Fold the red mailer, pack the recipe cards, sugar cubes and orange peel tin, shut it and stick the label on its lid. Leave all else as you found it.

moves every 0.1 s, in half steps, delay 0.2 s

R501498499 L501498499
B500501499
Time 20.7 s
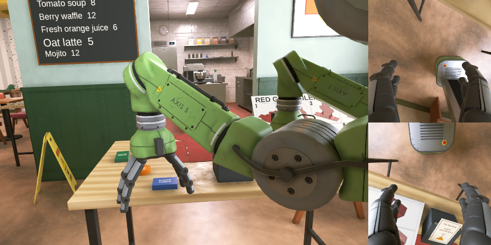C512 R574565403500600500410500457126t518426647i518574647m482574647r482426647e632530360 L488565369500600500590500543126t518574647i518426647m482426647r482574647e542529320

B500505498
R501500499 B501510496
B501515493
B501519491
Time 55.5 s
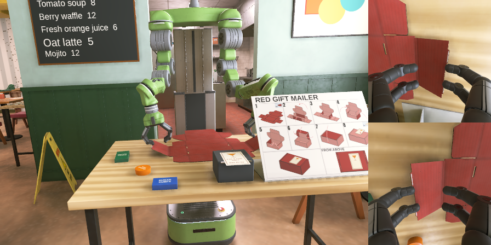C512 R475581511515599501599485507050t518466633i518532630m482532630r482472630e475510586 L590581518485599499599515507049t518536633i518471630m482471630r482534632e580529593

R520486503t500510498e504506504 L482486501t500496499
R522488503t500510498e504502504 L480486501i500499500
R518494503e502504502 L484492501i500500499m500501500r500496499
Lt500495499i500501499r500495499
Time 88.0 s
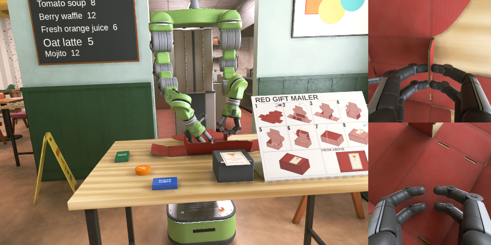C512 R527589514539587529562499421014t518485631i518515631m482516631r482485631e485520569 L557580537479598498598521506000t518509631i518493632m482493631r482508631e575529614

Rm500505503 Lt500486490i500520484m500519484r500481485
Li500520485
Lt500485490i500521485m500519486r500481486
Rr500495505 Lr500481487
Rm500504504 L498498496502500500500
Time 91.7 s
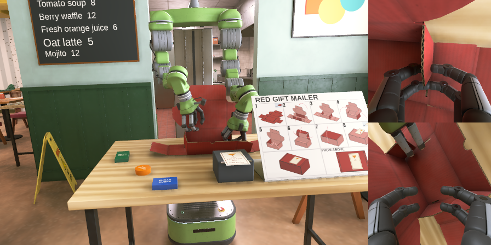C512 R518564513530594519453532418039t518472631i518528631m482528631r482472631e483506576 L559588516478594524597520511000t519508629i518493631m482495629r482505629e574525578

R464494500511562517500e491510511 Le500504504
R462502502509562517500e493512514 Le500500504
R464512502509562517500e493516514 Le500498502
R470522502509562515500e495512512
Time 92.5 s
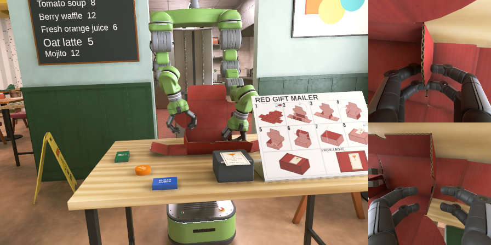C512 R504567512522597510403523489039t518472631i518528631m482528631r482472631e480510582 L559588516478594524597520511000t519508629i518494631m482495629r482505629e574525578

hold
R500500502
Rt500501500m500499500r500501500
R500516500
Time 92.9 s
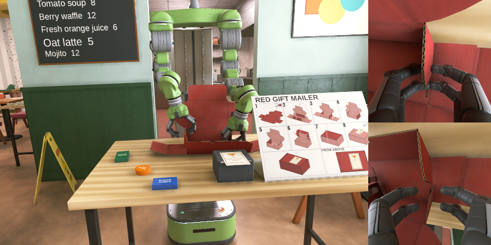C512 R504573512521597509402521499039t518472631i518528631m482528631r482472631e480512583 L559588516478594524597520512000t518508629i518494630m482495629r482505629e574525578

R498538496500498500500i500499500
R500542496t500504500i500495500m500495500r500505500
R502534500t500504500
R504522502t500504500i500495500m500495500r500505500
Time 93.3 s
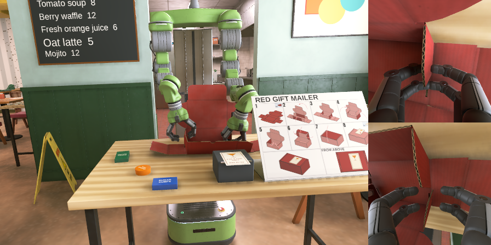C512 R504578511520597510402521498038t518473631i518527631m482527631r482473631e480514582 L559588516478594524597520512000t518508629i518494630m482495629r482505629e574525578

R504508502t500503500i500495500m500495500r500505500
R504500502i500495500m500495500r500505500
R506498502t500502500i500495500m500495500r500505500
R508498501t500503500i500495500m500495500r500505500
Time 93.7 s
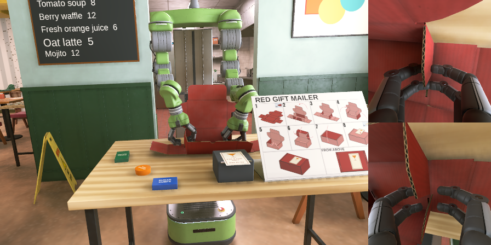C512 R504582511520597509402521498027t518478631i518521631m482521631r482479631e480516582 L559588516478594524597520512000t518508629i518494630m482495629r482505629e574525578

R508498501t500504500i500495500m500495500r500505500 Lt500488494i501523481
R506500502500498500500t500504500i500495500m500495500r500505500
R506500502t500504500i500495500m500495500r500505500
Rt500504500i500495500m500495500r500505500
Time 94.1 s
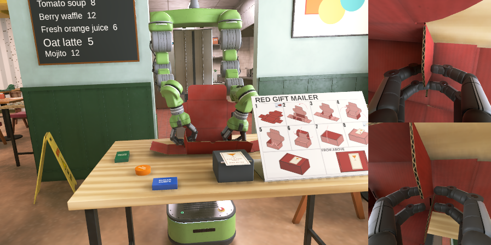C512 R506582511520597509402521498017t518482631i518515631m482515631r482485631e480516582 L559588516478594524597520512000t518508629i518494631m482495629r482505629e574525578

R502498502t500504500i500495500m500495500r500505500
R502498502t500505500i500495500m500495500r500505500
Rt500505500i500495500m500495500r500505500
R502500500t500505500i500495500m500499500r500501500
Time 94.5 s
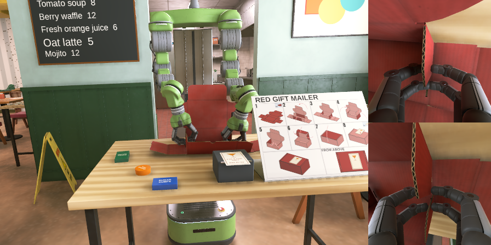C512 R506582512520597510402521497008t518486631i518510631m482510631r482490631e481516582 L559588516478594524597520512000t518508629i518494631m482495629r482505629e574525578

Rt500505499m500500499r500500499
Rt500502498i500496497m500495497r500505497
Rt500505495i500490493m500489493r500511493
Rt500508493i500485489m500484490r500515490 Lt500488494i501523480
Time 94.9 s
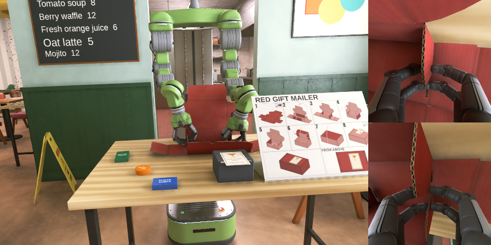C512 R507582511520597510402521497001t519491632i518507632m482509631r482491631e481516581 L559588516478594524597520512000t518508629i518494631m482495629r482505629e574525578

R500498502t500509494r500515491
hold
hold
R502514502
R502530504
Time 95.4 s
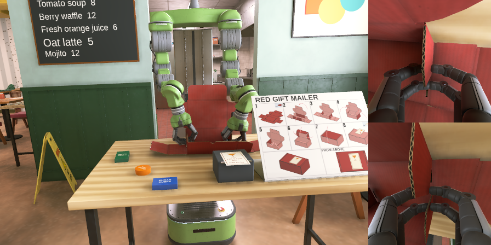C512 R507582511520598510402520497000t519491630i518507630m482508631r482492631e481516581 L559588516478594524597520512000t518508630i518494630m482495629r482505629e574525578

R500536506
R499544508
R501554510
R501554510i500488494m500488496
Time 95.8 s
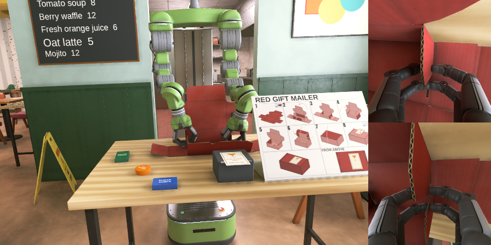C512 R507585511520598509402520497000t518491630i518506629m482507629r482492630e481517581 L559589517478594524597520512000t518508630i518494631m482495629r482505629e574525578

R503552508
R504546504
R504538504
hold
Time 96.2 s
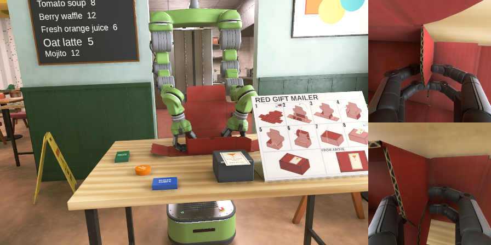C512 R506591512520598509402521496000t518491630i518504627m482505625r482490630e481519581 L559589517478595524597520512000t518508630i518494631m482495629r482505629e574525578

hold
R504534504504500498500t500512492i500484491m500483494r500522488
R506532504506498498500t500513491i500483489m500482492r500523486
R510528505516498499500
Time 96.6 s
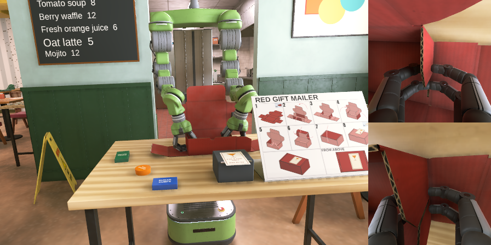C512 R507591512520598508402520496000t518491630i518504627m482505625r482490629e481519581 L559589517478595524597520512000t518508630i518494631m482495629r482505629e574525578

R514524505524498500500
R518522505528500498500
R516518507528502498500
R514520507522502497500m500480487r500522484
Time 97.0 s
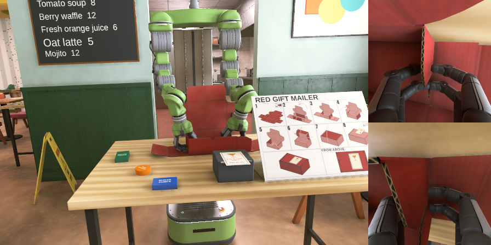C512 R507591512518597517402519496000t518491629i518504626m482506628r482491630e482518577 L559589517478595524597520512000t518508630i518494630m482495629r482505629e574525578

R510520507
R507520508508500497500
hold
Lt500491495i501518485m500515490r500486490
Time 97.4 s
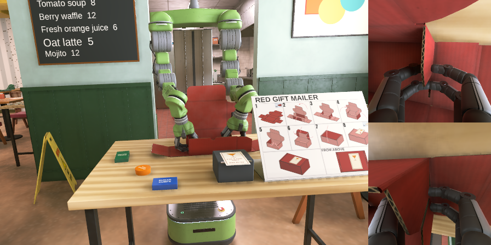C512 R508591512517595525402518498000t519491629i518504626m482507629r482492631e483515570 L559588517478595524597520511000t518508630i518494630m482495629r482505629e574525578

L500502500t500497499i500507496m500506497r500495497
Lt500501500i500500501m500500501r500500501
L500500500t500501500i500499500m500499500r500501500
L502494498500494498500t500502500i500498500m500498500r500501500
L506466494501474490500t500503500i500498499m500498499r500502499
L511436491501454484500t500506500i500493499m500494500r500506500
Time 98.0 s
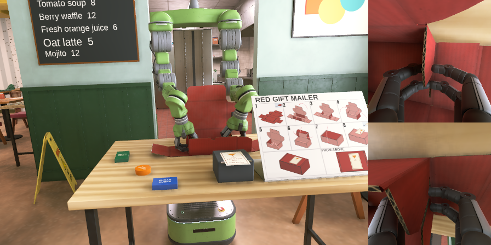C512 R509591512517595525402518498000t519491629i518504626m482507629r482492631e483515570 L559588517478595524597520512001t518510630i518493631m482493630r482507630e574525578

L515426481503444480500t500511501i500488499m500488500r500512500
L522432467503442480500t500511500i500487500m500486501r500514501
L529450450501442480500t500507500
L534468438499442482500
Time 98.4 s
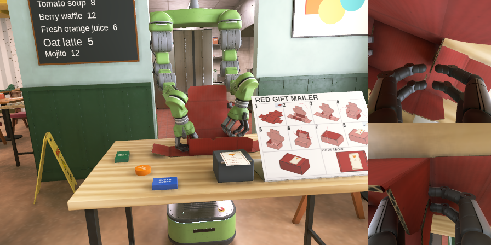C512 R509591512517595525402518498000t519491629i518504626m482507629r482492631e483515570 L561577515482597519591510540014t518516631i518487630m482488630r482512630e574520579

L536484432499440484500i500498500
L539494430497440484500
L541502428495440484500
L539510430495440486500
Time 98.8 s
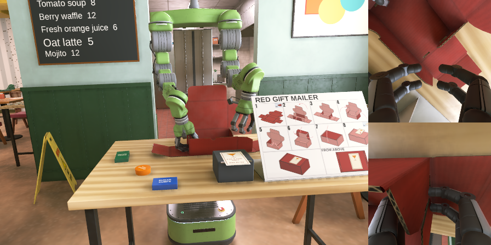C512 R509591512517595525402518498000t519491629i518504626m482507629r482492631e483515570 L569569500489599512560497580030t518524631i518478631m482477631r482523630e575513571

Rm500479486 L532528440493442488500
L525546454491442487500
L514556475491448489500
L504554494491458491500t500502500i500498500m500498500r500502500
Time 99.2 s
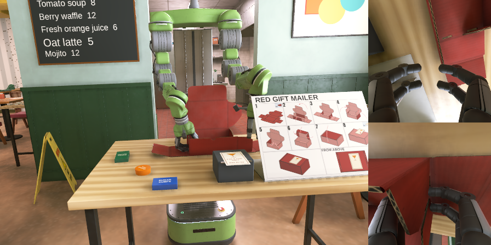C512 R509591512517595525402518498000t519491629i518504626m482507629r482492631e483515570 L577573486496600505519496598030t518523631i518477631m482477631r482523630e577510560

L497540516494476496500t500503501i500497500m500497500r500503500
Re501504492 L490540535t500502502i500498500m500498500r500502500e493540542
L483540543498498500500t500507503i500496500m500496500r500504500
L477542547496498500500t500505504i500499500m500499500r500501500
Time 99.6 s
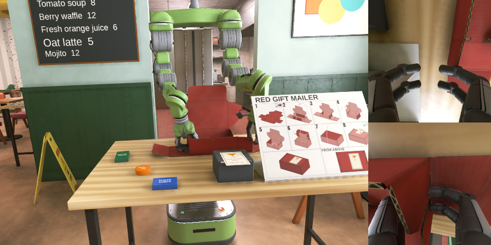C512 R509590512517595525402519498000t519491629i518504626m482507629r482492631e483515570 L579577484499600501494499600032t518524628i518475631m482475631r482525630e577511559

L471542548496498502500t501509505i500494500m500494500r500506500
L469528544494498504500t501503503i500499500m500499500r500501500
L468502534493498510500t501507502i500494501m500494501r500506501
L462504532497500516500t500505501
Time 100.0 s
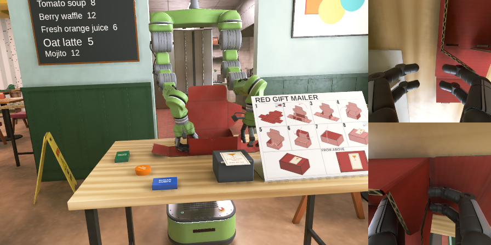C512 R509591512517595526402518498000t519491629i518503626m482507629r482492631e483515570 L574582493495600501493498600044t519531632i518472631m482472631r482528631e576517568

L459504521499500518500
L459504513499500518500
L460504505499500518500t500500499
L462504500499500514500t500496498i500503499m500503499r500497499
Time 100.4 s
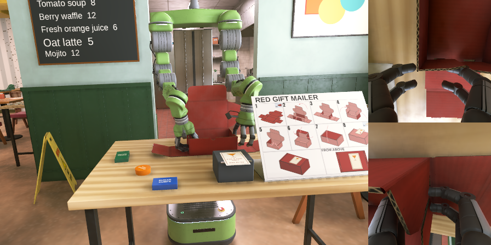C512 R509591512517595526402518498000t519491629i518504626m482507629r482492631e483515570 L566582499484599499493500600053t519536634i518467632m482467632r482533631e575520576

L470502496499500508500t500495498i500505499m500505499r500495499
L476500494t500490497i500511497m500511497r500489497
L480500493t500487496i500517494m500517494r500483494
L485500491t500489496i500516494m500516494r500484494
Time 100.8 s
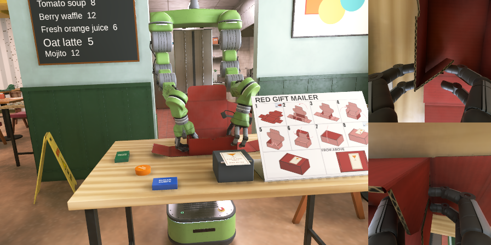C512 R509591512517595526402518498000t519491629i518504626m482507629r482492631e483515570 L558583499476597498493500600045t519532632i518470631m482470631r482530631e575520577

L488500493t500497498i500505498m500505498r500495498
L490502499t500494499i500506499m500505499r500496500
L496496506t500496500i500503500m500503501r500499501
L503484510i500504501r500498501
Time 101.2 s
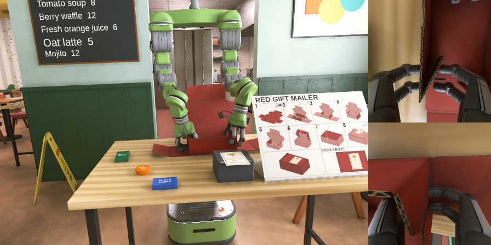C512 R509591512517595526402518498000t519491629i518504626m482507629r482492631e483514570 L555582497476597498493500600023t519522628i518483627m482483627r482515626e574519575

L511472513t500499501i500502501m500502501r500501502
L515460511t500501501i500501500m500500501r500503502
L521454509t500502501i500501499m500499500r500504502
L522452507502496500500i500501499r500502501
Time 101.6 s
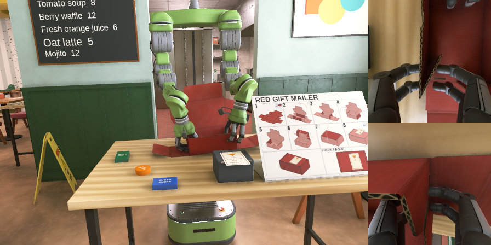C512 R509591512517595526402519498000t519491629i518503626m482507629r482492631e483515570 L556578499476597498493500600021t519518629i518481630m482482629r482514627e574519577

L515464515510468501500t500499500i500503499r500499500
L508478527520436499500i500503499r500498499e501486516
L506486532524422498500t500500499i500503498m500499500r500499499e501490520
Re500512494 L506488534524420498500t500502499i500504497m500498500r500501499
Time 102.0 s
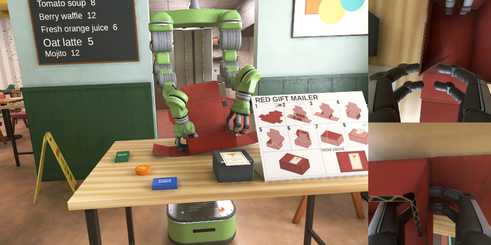C512 R509591512518595526402519497000t519491629i518503627m482507629r482492631e483515570 L559570501476597498482498598028t519520630i518476632m482482629r482517629e575515579

L506490536524420498500t500503500i500504497m500497501r500503500
L506494536524420498500t500505501i500503497m500495501r500506501
L506504534524418496500i500504496r500507502
L502516530524418496500i500504497r500506502e501496520
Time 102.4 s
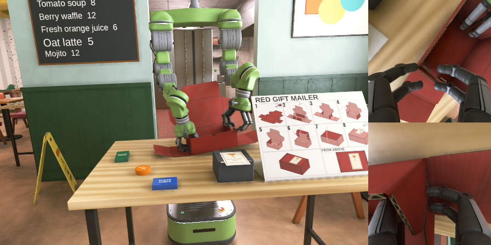C512 R510591513518595526402519496000t518489630i518501627m482508629r482492631e484515570 L561567509477597502425481564034t519521629i518471633m482479629r482517628e575512583

L498522524524420496500i500501500m500498501r500504502e499506514
L499526518522426493500
L499518510514454495500
Lr500501500
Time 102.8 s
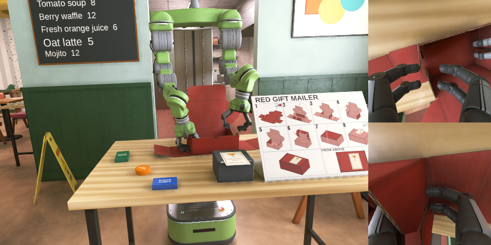C512 R510591513518595526402519497000t518489630i518501626m482507629r482492631e484515570 L561570515478597506403478505034t519525630i518475630m482476630r482524630e575510588

Lt500500501
hold
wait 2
L498502498
L496502496
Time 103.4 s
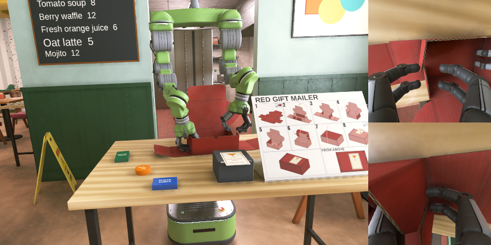C512 R510591513518595526402519497000t518489630i518501626m482507629r482492631e484515570 L561572516479597507403479491034t519525631i518475631m482475631r482525630e575510588

hold
hold
hold
R495520508510504499500 L550494507498498498500t500506500i500495500m500494500r500505500
R496518506514504499500 L599492514494496496500t500507500i500493500m500493500r500507500
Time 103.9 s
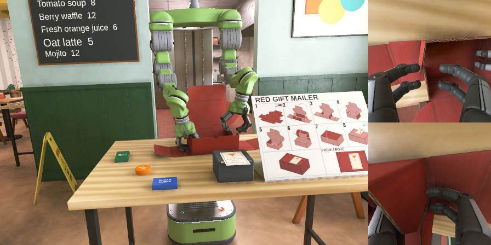C512 R510591513518595526402519497000t518489630i518501626m482507629r482492631e484515570 L561572516479597507403479492034t519525631i518475631m482475631r482525630e575510588

R498518506516504501500 L615506519494494496500
R497518508516504501500 L613524517494494496500
L609538515494494494500
L599548516496496494500
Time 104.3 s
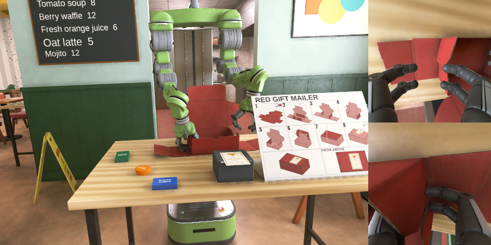C512 R510590512517594530402518498000t518489629i518501626m482507630r482492631e484514567 L578571519480598503402481489046t519531631i518469631m482470631r482531630e578510592

L567560512496496494500
L532564504494496494500
L510542501496498496500
L502514500
